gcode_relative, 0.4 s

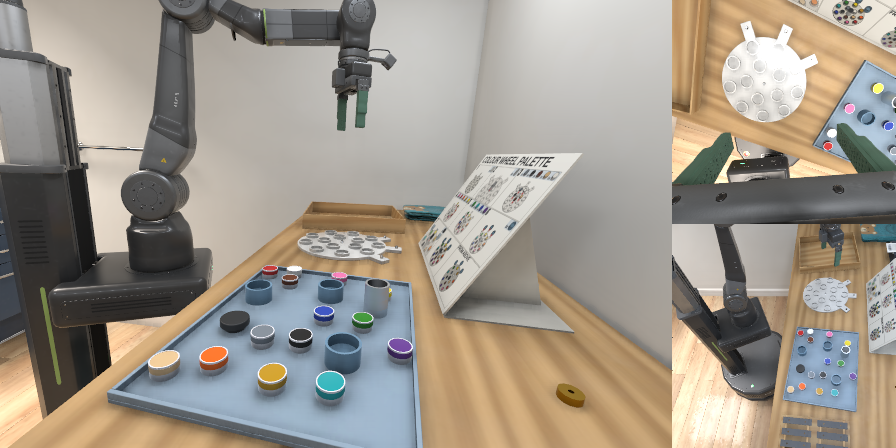R 499 -141 318, 0 0 -100, 0 -100 0, 110. Camera 227 -847 249, 32 92 -22, 95 -32 5

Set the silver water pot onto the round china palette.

G91 G1 X-2.4 Y-10.5 Z-7.2 A0.0 B0.1 C2.0 S70.0
